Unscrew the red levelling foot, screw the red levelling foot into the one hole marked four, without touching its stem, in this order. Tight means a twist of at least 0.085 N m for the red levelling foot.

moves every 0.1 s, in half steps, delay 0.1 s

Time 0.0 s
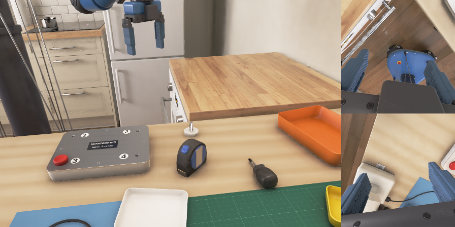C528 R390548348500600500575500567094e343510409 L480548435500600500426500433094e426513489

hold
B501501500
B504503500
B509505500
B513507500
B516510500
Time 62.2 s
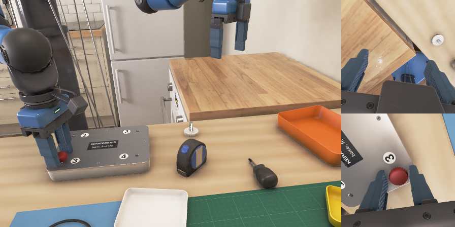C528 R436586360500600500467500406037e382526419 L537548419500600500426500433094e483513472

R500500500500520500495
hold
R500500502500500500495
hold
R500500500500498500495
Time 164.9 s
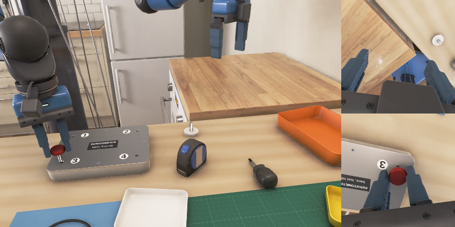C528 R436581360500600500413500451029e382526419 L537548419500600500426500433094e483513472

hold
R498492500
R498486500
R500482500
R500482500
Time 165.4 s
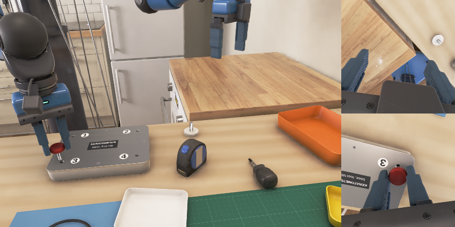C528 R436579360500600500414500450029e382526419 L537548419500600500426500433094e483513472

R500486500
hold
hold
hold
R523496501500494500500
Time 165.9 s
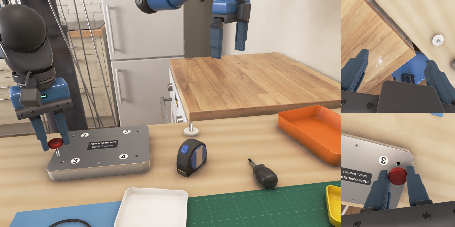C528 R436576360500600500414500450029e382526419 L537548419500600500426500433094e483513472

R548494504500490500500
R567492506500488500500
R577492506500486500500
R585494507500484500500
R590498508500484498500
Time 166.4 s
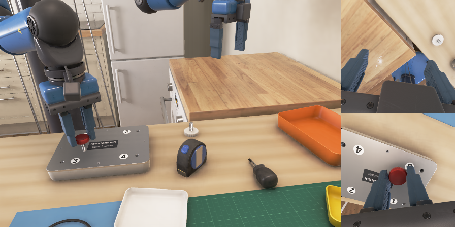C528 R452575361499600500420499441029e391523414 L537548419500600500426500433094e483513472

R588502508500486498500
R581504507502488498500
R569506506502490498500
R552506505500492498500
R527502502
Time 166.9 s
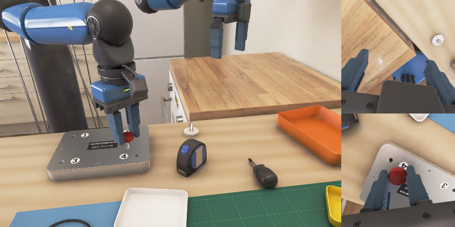C528 R474576363500600501427500431029e407514408 L537548419500600500426500433094e483513472

R506500501500498500500
hold
hold
R500498500
hold
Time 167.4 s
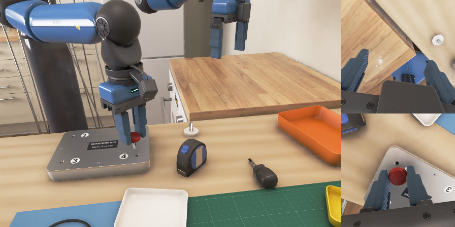C528 R476577363500600500429500430029e410512407 L537547419500600500426500433094e483513472

hold
R502498500
hold
hold
R498500500
hold
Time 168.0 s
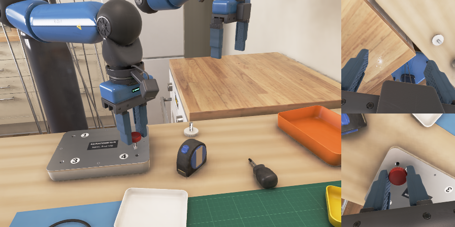C528 R477577363500600500428500430029e410512407 L537548419500600500426500433094e483513472

R500504500
R500512502
R501516504
R500516502
R500514500
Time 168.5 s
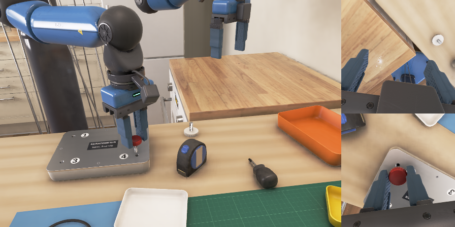C528 R477579364500600501428500430029e410512407 L537548419500600500426500433094e483513472

R500510500
R500506500
R500504500
R500504500
hold
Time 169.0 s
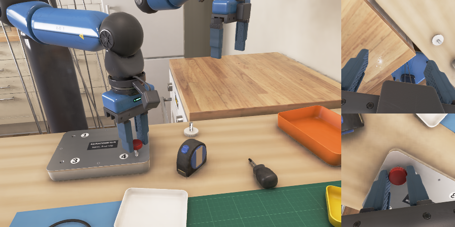C528 R477582364500600501428500430029e411512407 L537547419500600500426500433094e483513472

R498506500
hold
hold
R500504500500514500500
R500504500500532500500
R500504500500550500500
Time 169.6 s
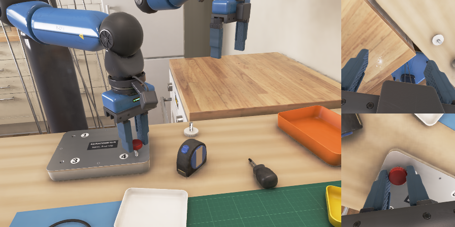C528 R477582364500600500423500436029e411512407 L537548419500600500426500433094e483513472

R500504500500570500500
R500504500500588500500
R500504500500602500500
R500504500500608500500
R500504500500610500500
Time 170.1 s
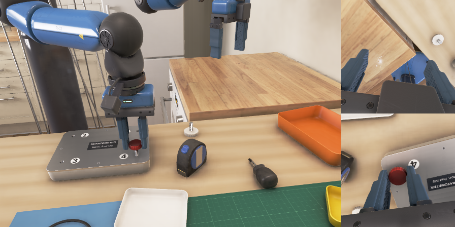C528 R477582364500600500400500509029e411512407 L537547419500600500426500433094e483513472

R500504500500610500500
R500504500500608500500
R500504500500608500500
R500504500500610500500
R500504500500610500500
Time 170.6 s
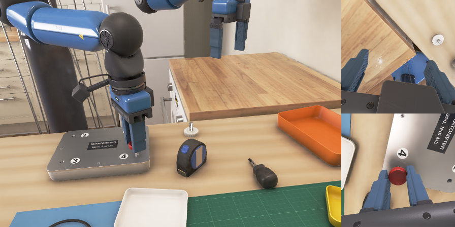C528 R477582364500600500458500591029e411512407 L537547419500600500426500433094e483513472

R500504500500608500500
R500504500500610500500
R500504498500610500500
R500504498500608500500
R500504498500608500500
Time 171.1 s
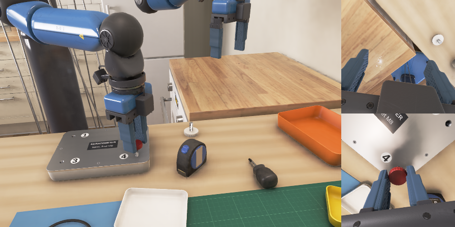C528 R477582364500600500558500582029e411512407 L537547419500600500426500433094e483513472

R500504498500610500500
R500504498500610500500
R500504498500608500500
R500504498500610500500
R500504500500610500500
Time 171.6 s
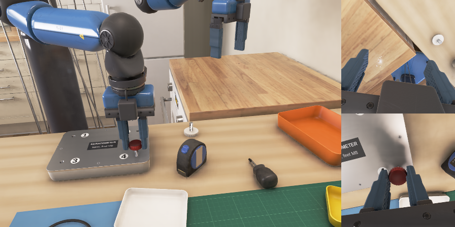C528 R477582363500600500600500491029e411511407 L537547419500600500426500433094e483513472

R498504500500608500500
R498504500500610500500
R498504500500610500500
R498502500500610500500
R498500500500608500500
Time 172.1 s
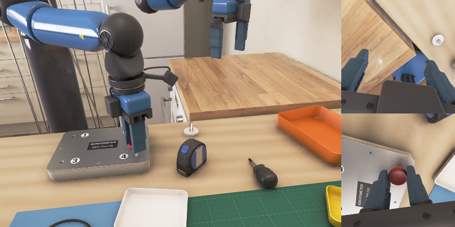C528 R477582364500600500542500409029e411512407 L537548419500600500426500433094e483513472

R498500500500608500500
R500498500500600500500
R500498500500562500500
hold
hold
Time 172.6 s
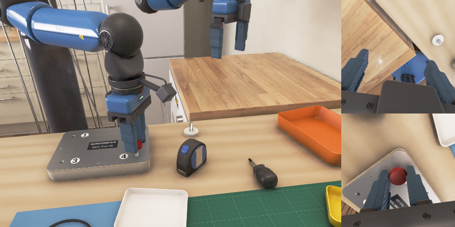C528 R477582364500600500465500406029e411512407 L537548419500600500426500433094e483513472

R498498500500500500500
hold
R498498500500500500510
R498498500500500500508
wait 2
R500498500500492500500
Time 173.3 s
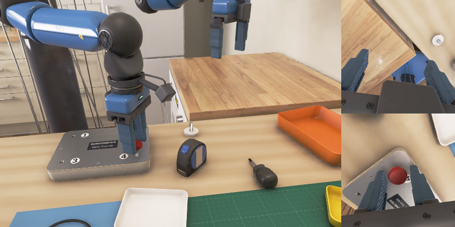C528 R477582364500600500464500407039e410512407 L537547419500600500426500433094e483513472

R500500500500454500500
R500500500500412500500
R500500502500396500500
R500500502500394500500
R500500500500392500500
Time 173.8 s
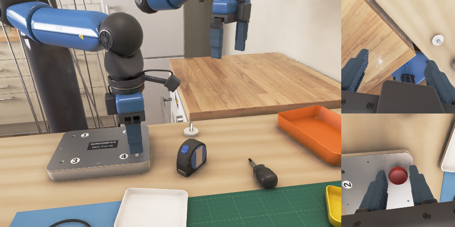C528 R477582364500600500529500404037e411512407 L537548419500600500426500433094e483513472

R500498500500392500500
R500498500500392500500
R500500500500392500500
R498500500500392500500
R498500500500392500500
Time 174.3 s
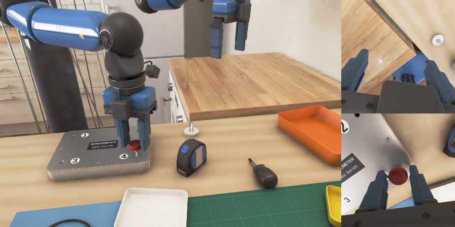C528 R477582364500600500598500478037e411512407 L537548419500600500426500433094e483513472

R500500500500392500500
R500500500500392500500
R500500500500394500500
R500500500500394500500
R500498500500392500500
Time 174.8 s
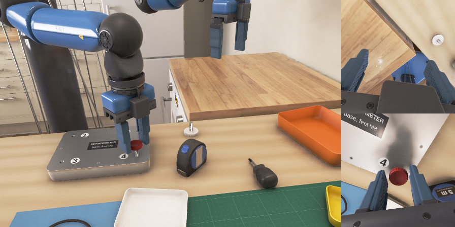C528 R477582364500600500568500573037e410512407 L537548419500600500426500433094e483513472

R500498500500392500500
R500500500500392500500
R500500500500392500500
R498500500500392500500
R498500500500392500500
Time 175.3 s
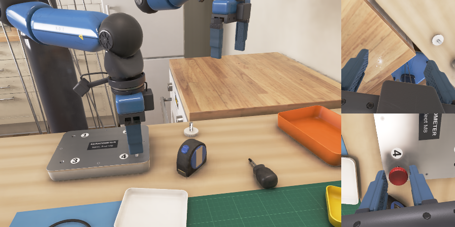C528 R477582363500600500471500596037e411512407 L537548419500600500426500433094e483513472

R500500502500394500500
R500498502500392500500
R500498500498392500500
R500500500500392500500
R500500500500392500500
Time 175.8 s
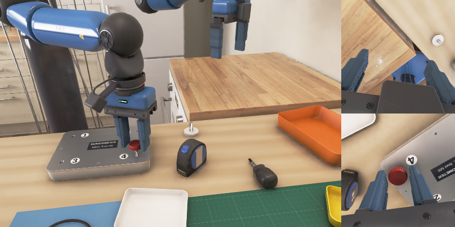C528 R477582364500600500403500523037e411512407 L537548419500600500426500433094e483513472

R500500500500394498495
R498500500500392500500
R498500500500400500495
R500498500500438500495
hold
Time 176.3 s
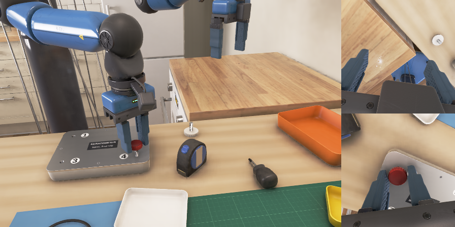C528 R477582364500600500426500433030e411512407 L537548419500600500426500433094e483513472

R500500500500498500495
hold
R500500500500500500495
hold
R500500500500500500504
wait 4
R498500500
hold
hold
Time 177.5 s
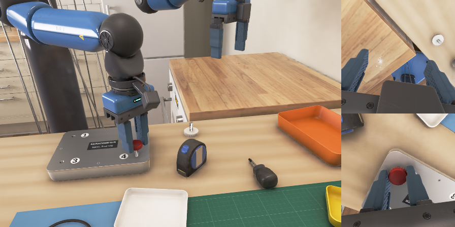C528 R477582364500600500429500430029e411512407 L537548419500600500426500433094e483513472

R498500500500546500500
R498500500500594500500
R498500500500608500500
R498500500500608500500
R498500500500608500500
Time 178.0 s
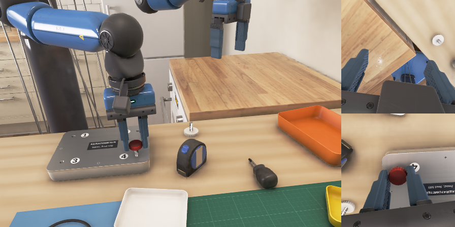C528 R477582364500600500401500489029e411512407 L537548419500600500426500433094e483513472

R498500498500608500500
R498500498500608500500
R498500498500608500500
R496500501500608500500
R496500501500608500500
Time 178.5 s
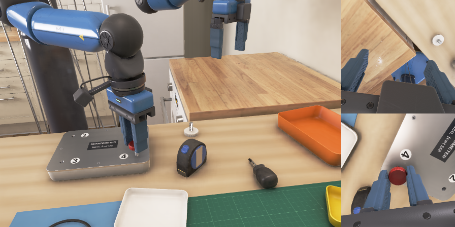C528 R477582364500600500441500581029e411512407 L537548419500600500426500433094e483513472

R496500501500608502500
R496500501500608502500
R496500501500606500500
R496500501500606500500
R496500501500608502500
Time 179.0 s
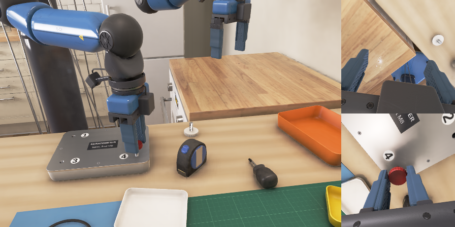C528 R477582363501600500539500592029e410512407 L537548419500600500426500433094e483513472

R496500501500608502500
R496500501500608500500
R496500501500608500500
R496500501500608500500
R496500503500608500500
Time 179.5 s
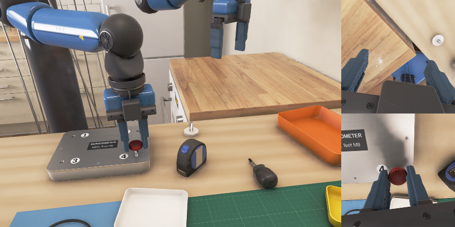C528 R477582363500600500599500512029e410512407 L537548419500600500426500433094e483513472

R496500503502608500500
R496500503502608500500
R498500500500608500500
R498500500500608500500
R498500500500608500500
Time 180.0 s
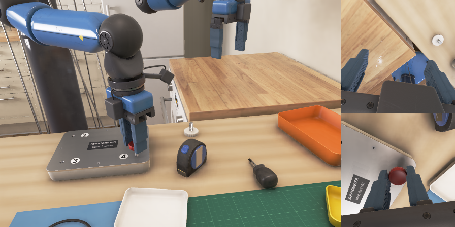C528 R477582363500600500560500420029e410512407 L537548419500600500426500433094e483513472

R498500500500608500500
R498500500500608500500
R498500500500600500510
R498500500500562500508
hold
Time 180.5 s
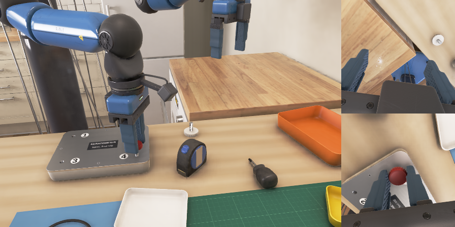C528 R477582364500600500468500405029e410512407 L537548419500600500426500433094e483513472

hold
hold
hold
hold
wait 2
R500500500500454500500
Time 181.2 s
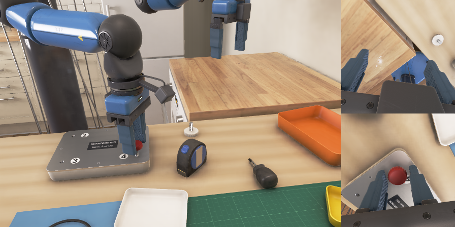C528 R477582364500600500465500407037e410512407 L537548419500600500426500433094e483513472

R500500500500408500500
R500500500500394500500
R500498500500392500500
R500498500500392500500
R500500502500392500500
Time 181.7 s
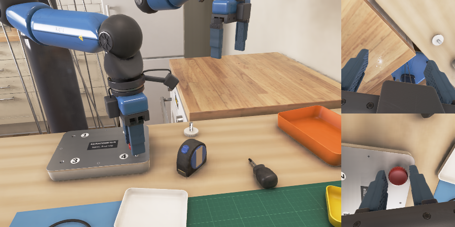C528 R477582363500600500549500413037e410512407 L537548419500600500426500433094e483513472

R500500502500392500500
R500500500500392500500
R500498500500392500500
R498498500500394500500
R498500500500392500500
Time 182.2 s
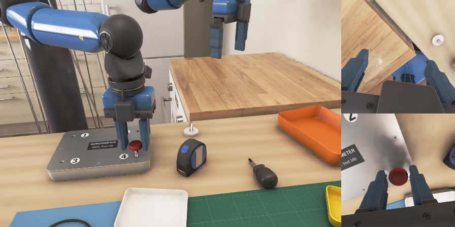C528 R477582364500600500600500498037e411512407 L537548419500600500426500433094e483513472

R500500500500392500500
R500498500500392500500
R500500500500392500500
R500500500500392500500
R500498500500392500500
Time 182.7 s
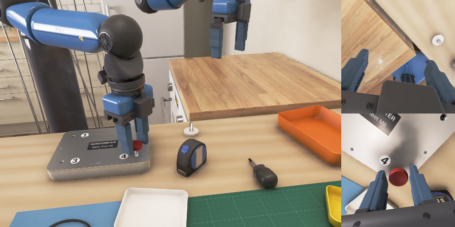C528 R477582364500600500551500586037e411512407 L537548419500600500426500433094e483513472

R500498500500392500500
R500500500500394500500
R500500500500392500500
R500500500500392500500
R498500500500392500500
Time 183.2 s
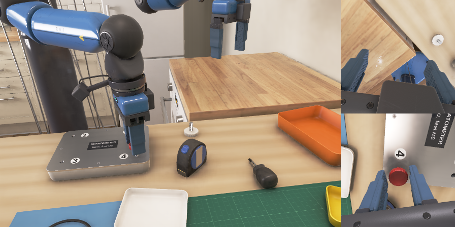C528 R477582363500600501452499588037e411512407 L537548419500600500426500433094e483513472

R498500502500392498500
R500500502500392498500
R500498500498392500500
R500498500498392500500
R500500500500392500495
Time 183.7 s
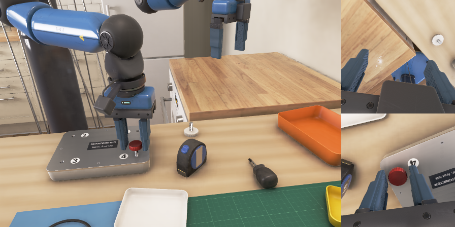C528 R477582364500600500400500502037e411512407 L537548419500600500426500433094e483513472

R500500500500392500500
R500498500500402500495
R500498500500440500500
R500500500500480500495
hold
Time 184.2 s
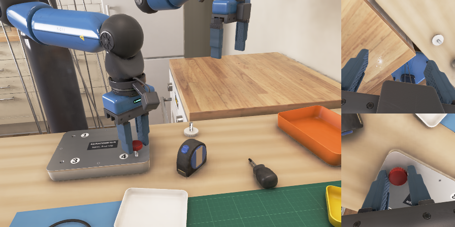C528 R477582364500600500428500430029e411512407 L537548419500600500426500433094e483513472

R500500500500500500495
hold
R498500500500500500495
hold
R500500500500500500504
hold
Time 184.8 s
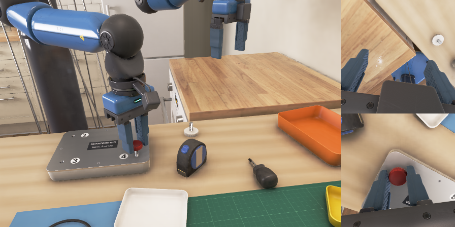C528 R477582364500600500429500430029e411512407 L537548419500600500426500433094e483513472

R500500500500508500500
R500500500500546500500
R500500500500588500500
R498500500500604500500
R498500500500606500500
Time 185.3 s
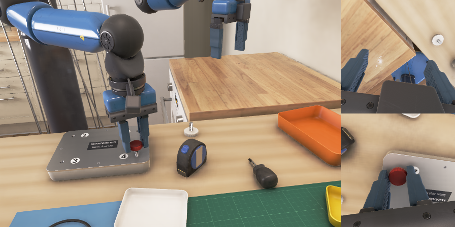C528 R477582364500600500405500469029e411512407 L537548419500600500426500433094e483513472

R500500500500608500500
R500500500500608500500
R500500500500608500500
R500500500500608500500
R500500500500608500500
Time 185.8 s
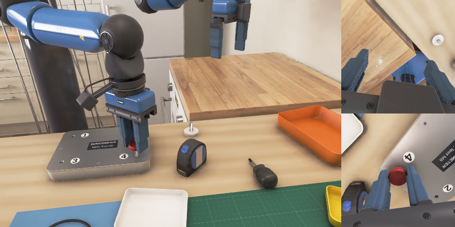C528 R477582364500600500425500566029e411512407 L537548419500600500426500433094e483513472

R500500500500608500500
R500500500500608500500
R500500500500608500500
R500500500500608500500
R500500500500608500500
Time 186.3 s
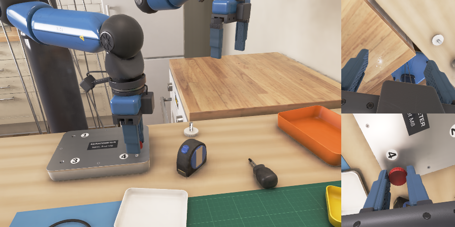C528 R477582364500600500520500598029e411512407 L537548419500600500426500433094e483513472

R500500500500608500500
R500500500500608500500
R500500500500608500500
R500500500500608500500
R500500500500608500500
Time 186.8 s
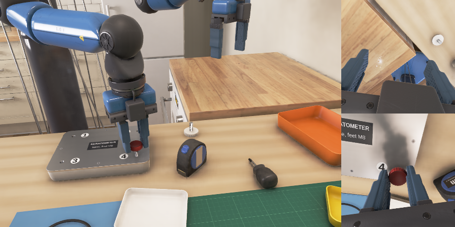C528 R477582364500600500595500532029e411512407 L537548419500600500426500433094e483513472

R500500500500608500500
R500500500500608500500
R500500500500608500500
R500500500500608500500
R500500500500606500500
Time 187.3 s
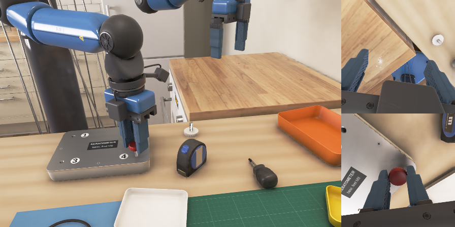C528 R477583364500600500575500434029e411512407 L537548419500600500426500433094e483513472

R498500500500606500500
R498500500500608500500
R500500500500608500500
R500500500500600500510
R500500500500562500508
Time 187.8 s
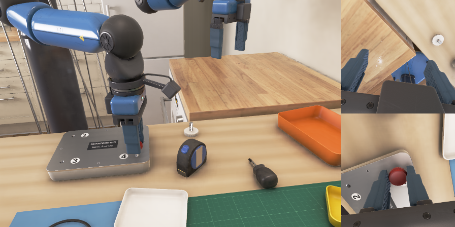C528 R477583364500600500482500402029e411512407 L537548419500600500426500433094e483513472

hold
hold
R500500500500500500500
hold
hold
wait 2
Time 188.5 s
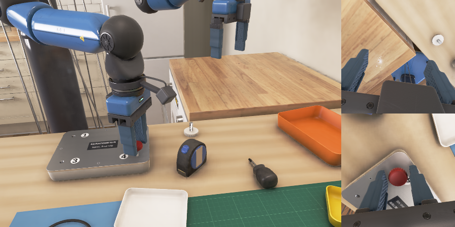C528 R477583363500600500464500407037e411512407 L537548419500600500426500433094e483513472

R498500500500454500500
R498500500500408500500
R500500500500394500500
R500498500500392500500
R500498502500392500500
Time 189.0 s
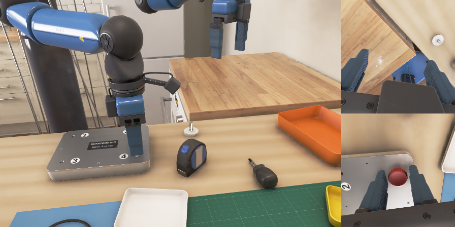C528 R477583363500600500530500404037e411512407 L537548419500600500426500433094e483513472

R500500502500392500500
R500500500500392500500
R500498500500392500500
R500498500500392500500
R498500500500392500500
